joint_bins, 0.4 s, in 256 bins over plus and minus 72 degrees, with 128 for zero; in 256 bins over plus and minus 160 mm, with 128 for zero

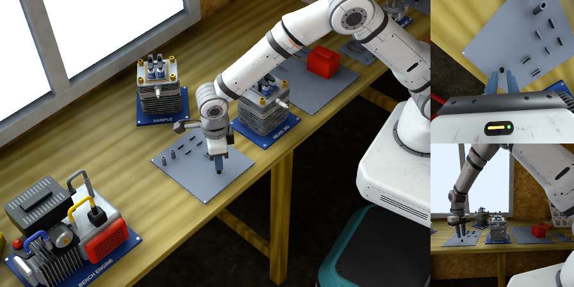R joints -43 36 95 0 49 1, 475 387 43, 0 -1 -100, 67 -74 0, 19. Torso joints 464. Base. Camera -150 1203 1247, 41 -53 -74, -83 -56 -6

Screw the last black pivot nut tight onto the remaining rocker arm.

128 129 128 128 127 128 45 128 128 128 128
